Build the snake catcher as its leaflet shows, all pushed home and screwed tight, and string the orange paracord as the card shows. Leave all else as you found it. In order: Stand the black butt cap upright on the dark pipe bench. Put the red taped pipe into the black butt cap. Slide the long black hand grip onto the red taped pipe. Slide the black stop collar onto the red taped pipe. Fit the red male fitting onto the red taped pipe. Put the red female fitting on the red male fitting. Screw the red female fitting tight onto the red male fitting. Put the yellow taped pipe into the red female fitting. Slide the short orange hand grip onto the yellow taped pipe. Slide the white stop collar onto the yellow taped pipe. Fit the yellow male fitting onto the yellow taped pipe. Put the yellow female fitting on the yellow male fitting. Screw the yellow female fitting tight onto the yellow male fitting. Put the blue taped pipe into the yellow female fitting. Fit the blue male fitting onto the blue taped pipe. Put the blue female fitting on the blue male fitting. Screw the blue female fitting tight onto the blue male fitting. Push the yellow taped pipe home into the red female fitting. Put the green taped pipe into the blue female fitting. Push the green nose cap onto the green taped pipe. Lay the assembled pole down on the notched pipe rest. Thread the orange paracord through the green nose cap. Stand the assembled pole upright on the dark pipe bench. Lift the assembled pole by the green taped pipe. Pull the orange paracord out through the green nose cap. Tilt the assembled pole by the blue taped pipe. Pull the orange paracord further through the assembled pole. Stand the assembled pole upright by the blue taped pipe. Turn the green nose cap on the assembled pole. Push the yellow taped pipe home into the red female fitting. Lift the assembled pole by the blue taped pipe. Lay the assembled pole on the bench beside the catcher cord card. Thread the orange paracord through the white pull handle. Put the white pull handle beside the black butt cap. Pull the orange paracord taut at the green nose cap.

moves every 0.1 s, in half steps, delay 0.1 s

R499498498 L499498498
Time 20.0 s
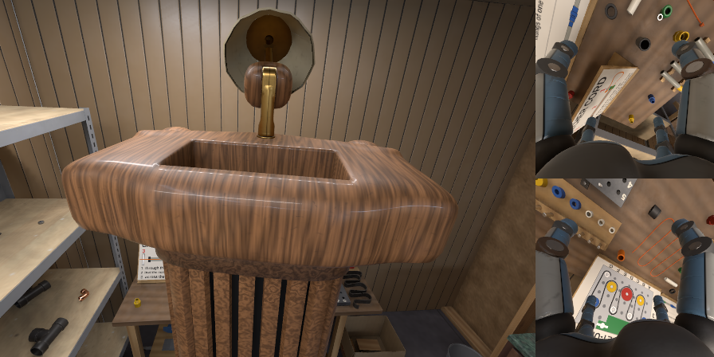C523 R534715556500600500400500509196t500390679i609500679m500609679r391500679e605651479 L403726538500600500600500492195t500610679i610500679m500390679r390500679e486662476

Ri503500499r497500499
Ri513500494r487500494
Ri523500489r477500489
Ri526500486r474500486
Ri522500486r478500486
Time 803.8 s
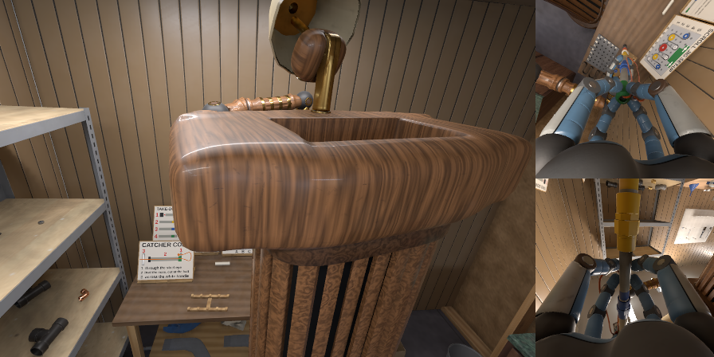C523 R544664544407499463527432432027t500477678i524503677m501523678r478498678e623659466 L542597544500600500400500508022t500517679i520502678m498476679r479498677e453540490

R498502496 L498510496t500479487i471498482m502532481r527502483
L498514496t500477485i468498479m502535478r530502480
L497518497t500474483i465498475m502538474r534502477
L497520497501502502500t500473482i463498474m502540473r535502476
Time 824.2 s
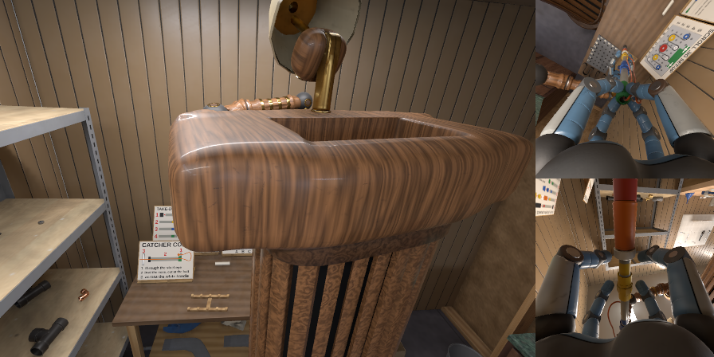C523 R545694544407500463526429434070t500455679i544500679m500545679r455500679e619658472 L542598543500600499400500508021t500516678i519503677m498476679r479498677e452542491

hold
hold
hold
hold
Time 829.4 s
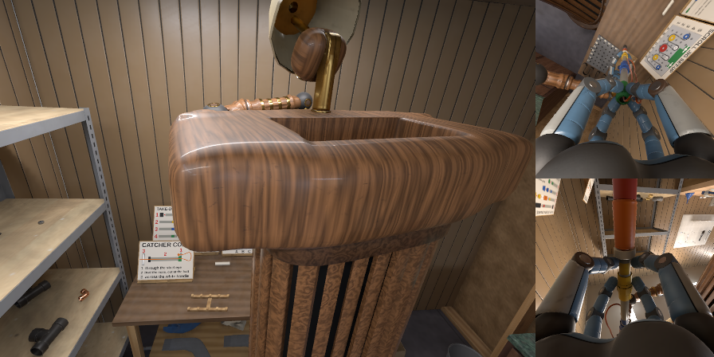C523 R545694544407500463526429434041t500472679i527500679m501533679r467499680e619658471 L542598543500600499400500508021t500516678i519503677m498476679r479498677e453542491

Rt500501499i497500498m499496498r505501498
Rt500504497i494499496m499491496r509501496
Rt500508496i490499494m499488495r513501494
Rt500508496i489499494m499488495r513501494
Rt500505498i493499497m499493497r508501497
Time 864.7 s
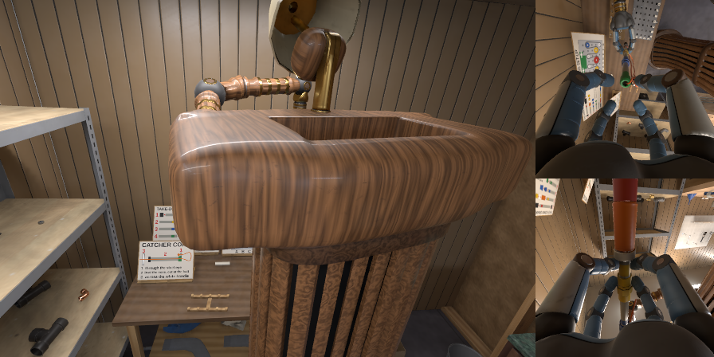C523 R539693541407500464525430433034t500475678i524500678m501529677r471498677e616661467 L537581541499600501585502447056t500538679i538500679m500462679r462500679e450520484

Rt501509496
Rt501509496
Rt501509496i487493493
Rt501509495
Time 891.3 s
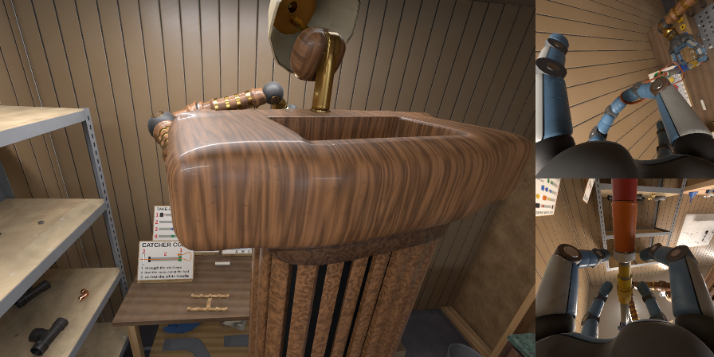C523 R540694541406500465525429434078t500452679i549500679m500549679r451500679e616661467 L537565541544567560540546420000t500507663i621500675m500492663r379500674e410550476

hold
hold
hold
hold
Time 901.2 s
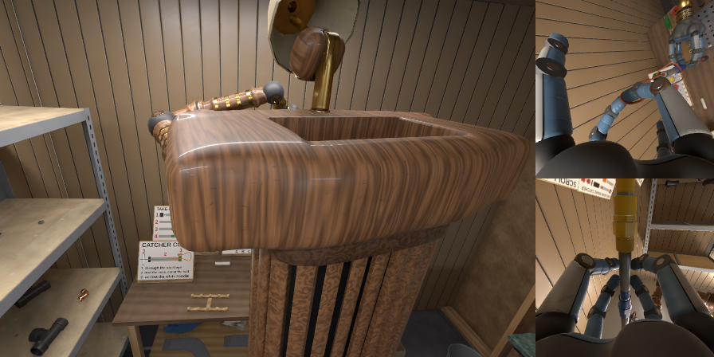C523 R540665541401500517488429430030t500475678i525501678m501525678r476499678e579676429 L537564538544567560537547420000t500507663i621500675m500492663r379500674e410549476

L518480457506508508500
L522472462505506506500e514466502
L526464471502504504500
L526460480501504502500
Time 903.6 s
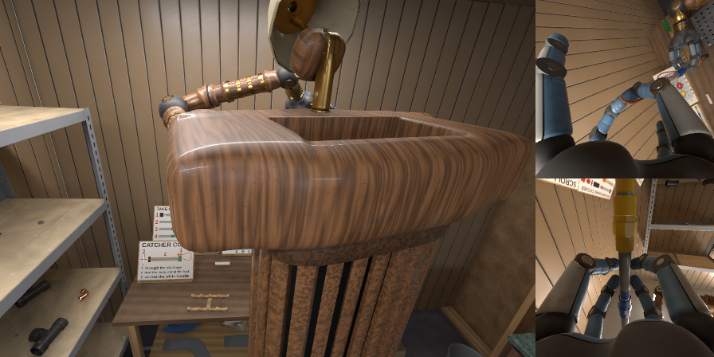C523 R540665541401500517488429430030t500475678i525501678m501525678r476499678e579676429 L548550528543567560529553420000t500507663i621500675m500492663r379500674e420536479

hold
hold
hold
hold
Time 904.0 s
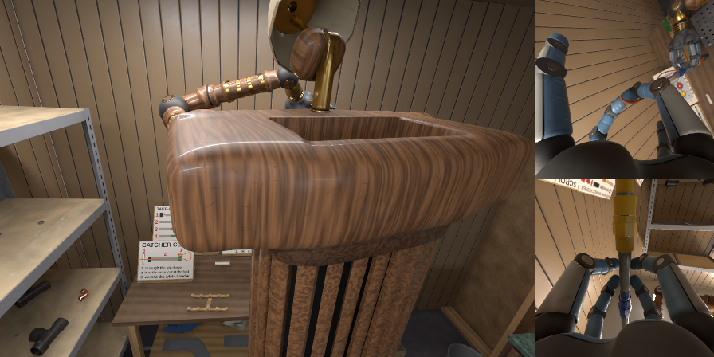C523 R540665541401500517488429430030t500475678i525500678m501525678r476499678e579676429 L548550528543567560529553420000t500507663i621500675m500493663r379500674e420536479

hold
hold
hold
hold
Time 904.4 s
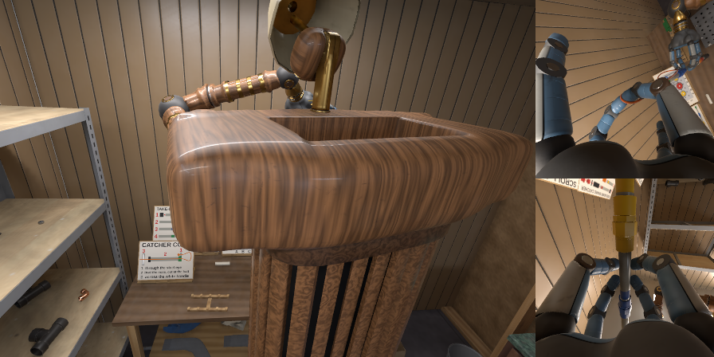C523 R540665541401500517488429430030t500475678i525500678m501525678r476499678e579676429 L548550528543567560529553420000t500507663i621500675m500493663r379500674e420536479

hold
hold
hold
hold
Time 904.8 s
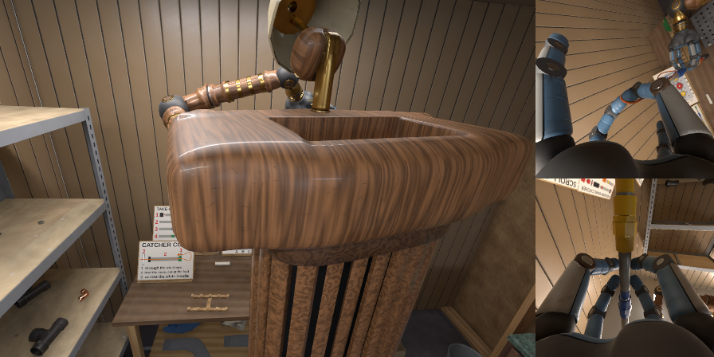C523 R540665541401500517488429430030t500475678i525500678m501525678r476499678e579676429 L548550528543567560529553420000t500507663i621500675m500493663r379500674e420536479

hold
hold
hold
hold
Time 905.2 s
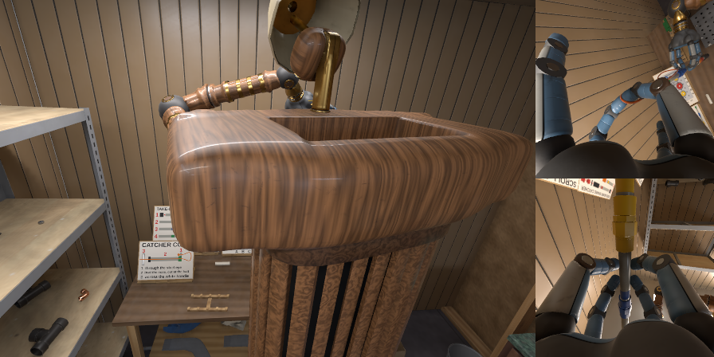C523 R540665541401500517488429430030t500475678i525500678m501525678r476499678e579676429 L548550528543567560529553420000t500507663i621500675m500493663r379500674e420536479

hold
Rt501509496m494489495r510506495
hold
hold
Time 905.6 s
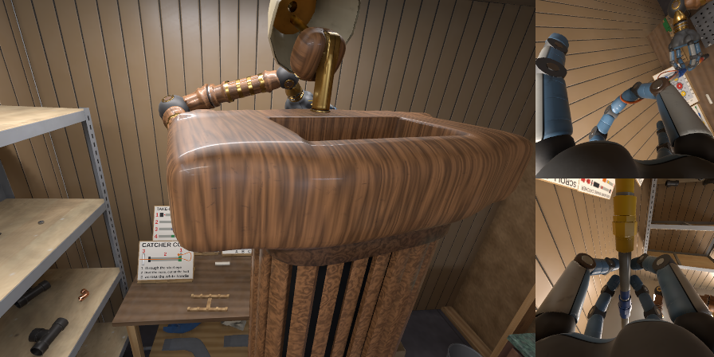C523 R540665541401500517488429430030t500475678i525500678m500525678r476499678e579676429 L548550528543567560529553420000t500507663i621500675m500493663r379500674e420536479

hold
hold
hold
hold
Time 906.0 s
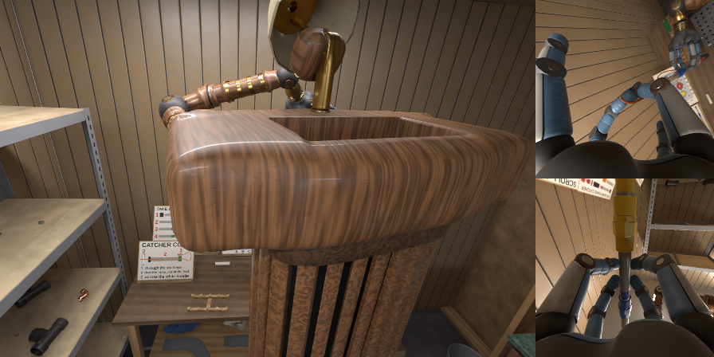C523 R540665541401500517488429430030t500475678i525500678m500525678r476500678e579676429 L548550528543567560529553420000t500507663i621500675m500493663r379500674e420536479

hold
hold
L497490497
L495480498e498488495
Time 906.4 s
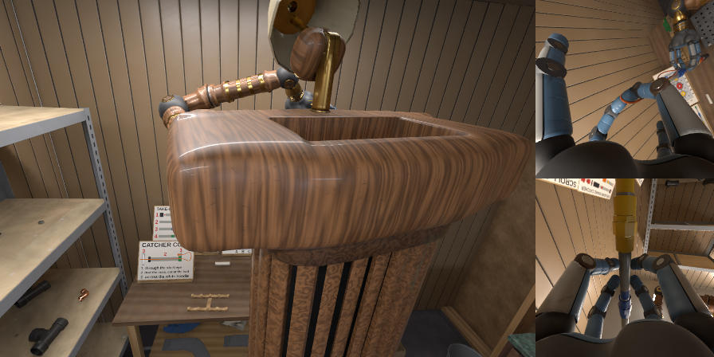C523 R540665541401500517488429430030t500475678i525500678m500525678r476500678e579676429 L548549528543567560529553420000t500507663i621500675m500493663r379500674e420536479

L494468501
L493458503
L491452510
L488452518
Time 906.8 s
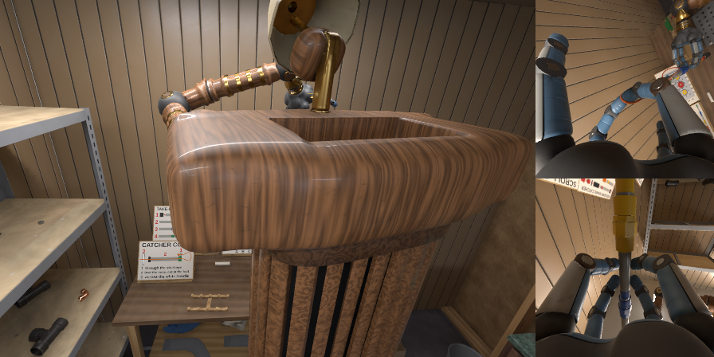C523 R540665541401500517488429430030t500475678i525500678m500525678r476500678e579676429 L547542530543567560529553420000t500507663i621500675m500492663r379500674e420532478

L484460527
L480466533e496494495
L478472534e494496496
L481476530e497500499
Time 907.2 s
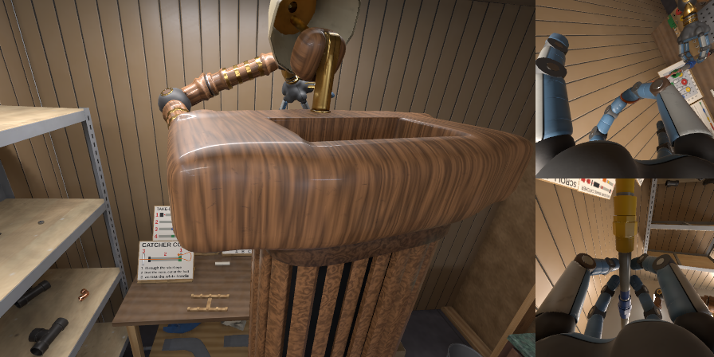C523 R541665541401500517488429430030t500475678i525501678m500525678r476500678e579676429 L544534537543567560529552420000t500507663i621500675m500493663r379500674e421530477

L486482522
L490488513
L495492504
hold
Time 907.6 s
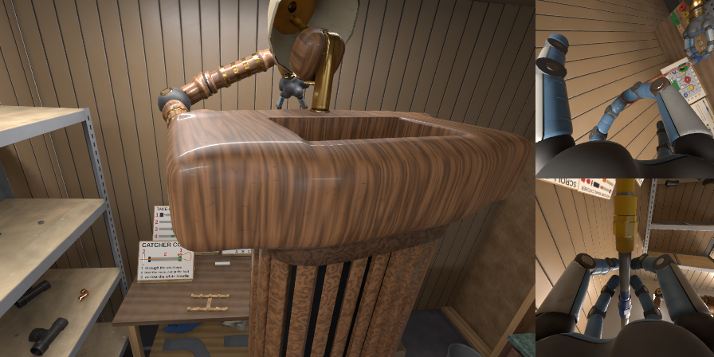C523 R540665541401500517488429430030t500475678i525500678m500525678r476499678e579676429 L541531543544567560529552420000t500508663i621500675m500493663r379500674e421529477

hold
hold
hold
hold
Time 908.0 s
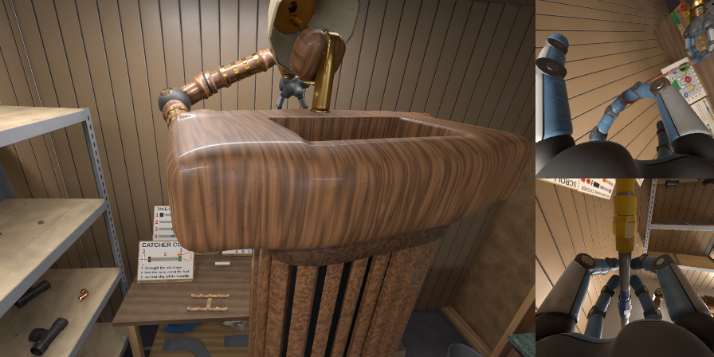C523 R541665541401500517488429430030t500475678i525500678m500525678r476499678e579676429 L542531543543567560529553420000t500508663i621500675m500493663r379500674e421529477

L495496494
hold
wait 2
Rt501509495r510507495
hold
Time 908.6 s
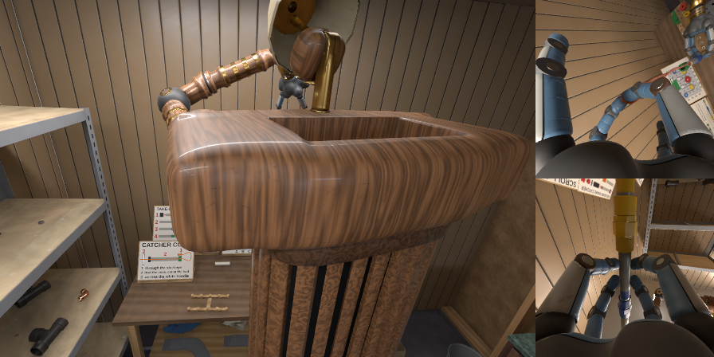C523 R540665541401500517488429430030t500475678i525501678m500525678r476500678e579676429 L541531543543567560529553420000t500508663i621500675m500493663r379500674e420529477

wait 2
R498496496 L500496485502500499500
R498492496 L505494472
R498486496 L515490456503502501500
R498480496500498500500 L526486445505504502500e507482497
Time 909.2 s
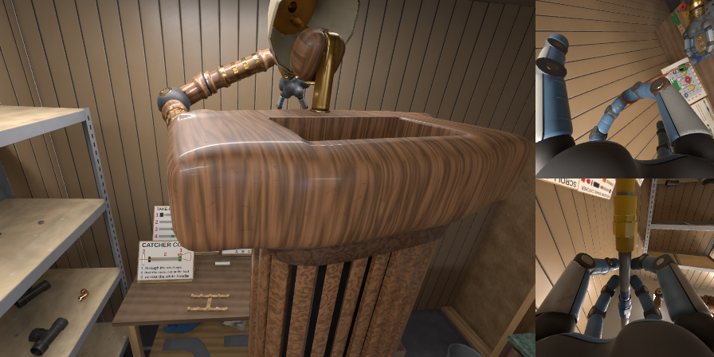C523 R540664541401500517488429430030t500475678i525500678m500525678r476500678e579676429 L542531540544567561530553421000t500508663i621500675m500493663r379500674e420529476

R500478496500496500500 L532488435505504502500e512478497
R500476496 L536494429505504502500e515480500
R499474498502498499500 L536498429506506504500e516484502
R497472499502496499500 L533500433506506504500e518484501
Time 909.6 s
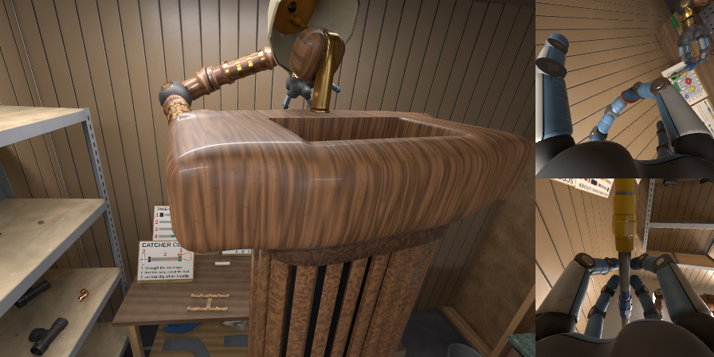C523 R541660541401500515489429430030t500475678i525500678m500525678r476500678e582676430 L549528527544565562527557422000t500508663i621500675m500493663r379500674e423524476

R496472500500496500500 L531502436505506502500e518484501
R497470499501496502500 L531506436503506503500e526504515
R497466497501496502500t501509495m493489494 L532510433506506504500e538522527
R495464498500496500500 L534512434508506503500
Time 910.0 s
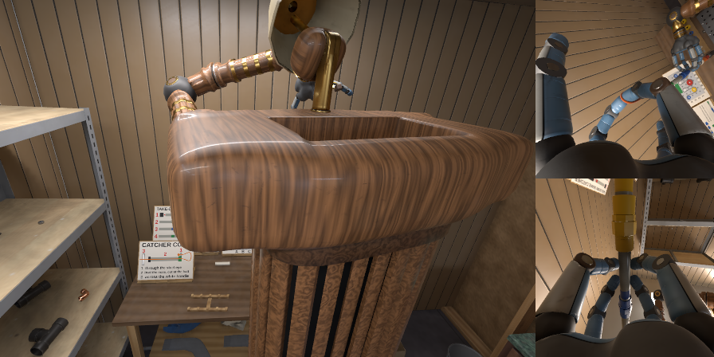C523 R540654542401500512491429430030t500475678i525500678m501525678r476500678e587675433 L556529514545563563522561424000t500508663i621500675m500493663r379500674e428521477

R495462498500496500500 L531512438508506503500
R495460498501496502500 L526512445508506503500
R494460496501496502500t501510495m493490495 L519508454508506503500
R492462497500496500500 L513502466506506504500e517508510
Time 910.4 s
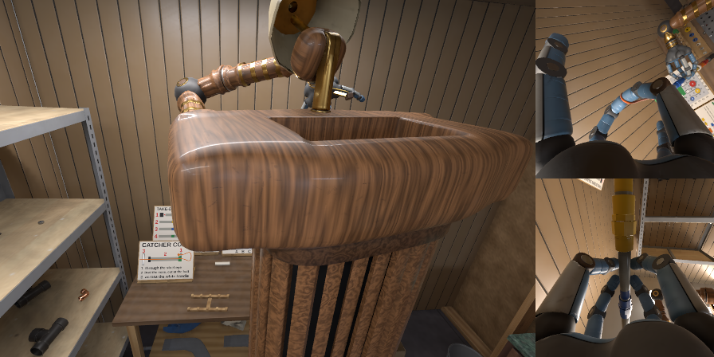C523 R540647542400500509493429430030t500475678i525500678m501525678r476499678e593675436 L564532501547560565517566427000t500508663i621500675m500493663r379500674e435520479

R492464497500496500500 L504500481507506506500e516524517
R494466496501496502500 L494502496509506505500e504530514
R495466494501496502500 L485508511509504505500
R493466490500494500500 L478514519509502505500
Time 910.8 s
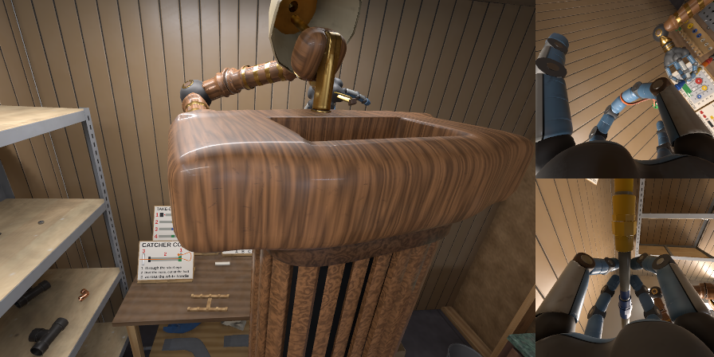C523 R538639542400500505496429429030t500475678i525500678m500525678r476499678e598674440 L565533497548558566511571430000t500508663i621500675m500493663r379500674e438523482

R492466488 L472516526508502503500
R492468488501496502500 L468518532506504504500
R492472488501496502500 L467518534506502504500
R493476490500496500500 L467518534505500502500
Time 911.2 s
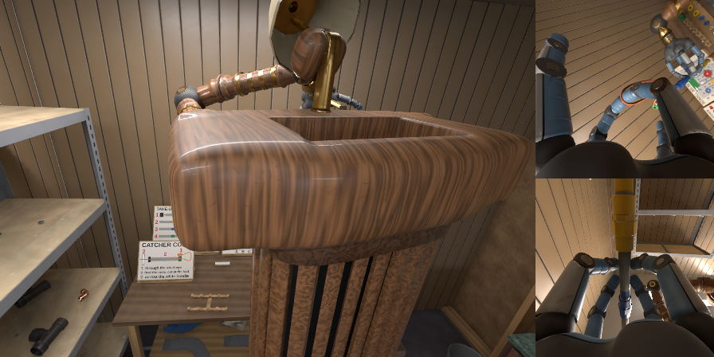C523 R537632540400500501499429429030t500475678i525500678m500525678r476499678e602672443 L559537506547555569507575435000t500508663i621500675m500493663r379500674e429530481

R496480491500496500500 L468518536505500502500e461528491
R496482491 L468516536e460526489
R495484489501498502500 L466518537503498501500
R495486489 L462520539
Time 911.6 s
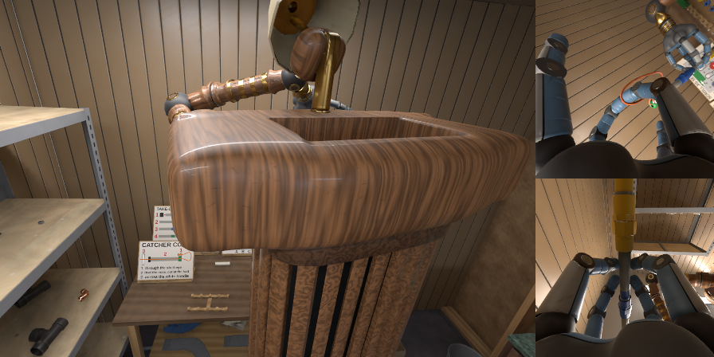C523 R536628539400500499500429429030t500475678i525500678m500525678r476499678e604672444 L553541514547554570506577437000t500508663i621500675m500493663r379500674e423534480

R495486489500498500500 L462522539
R494486492500496500500 L464522538503498501500e465534489
R494490492 L468520532e468524488
R496490491 L472518526
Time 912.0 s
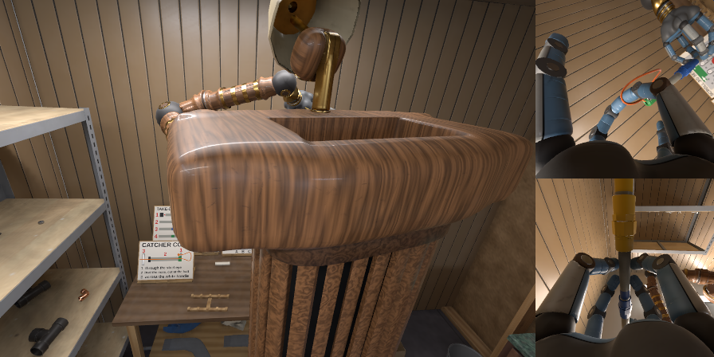C523 R535626538400500497502429429030t500475678i525500678m500525678r476499678e605672445 L546546524545553571506578438000t500508663i621500675m500493663r379500674e416542478

L481512517
R499494494 L486506508
Rt501510495i488494494r510506495 L492502501
R498496495t501510495
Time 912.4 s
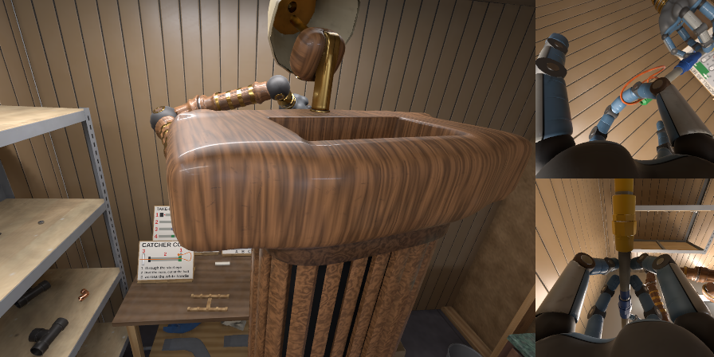C523 R535625537400500497502429429030t500475678i525500678m500525678r476499678e604671445 L541549529545553572506578438000t500508663i621500675m500493663r379500674e412546477

R498496495500498500500t501510495
Rt501510495
Rt501510495
Rt501510496
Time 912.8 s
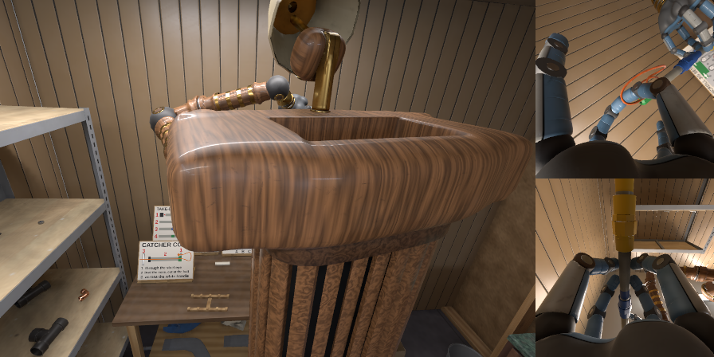C523 R535625537400500496503429430030t500475678i525500678m500525678r476499678e605671446 L541549529545553572506578438000t500508663i621500675m500493663r379500674e412546476

hold
hold
hold
hold
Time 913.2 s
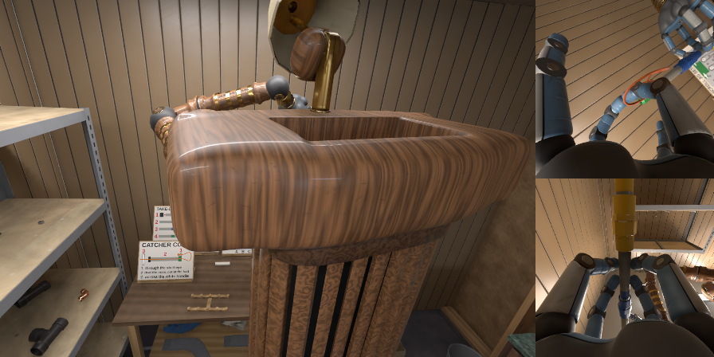C523 R535625537400500496503429430030t500475678i525500678m500525678r476499678e605671446 L541549529545553572506578438000t500508663i621500675m500493663r379500674e412546476

Rt501510495i488493494
hold
hold
hold
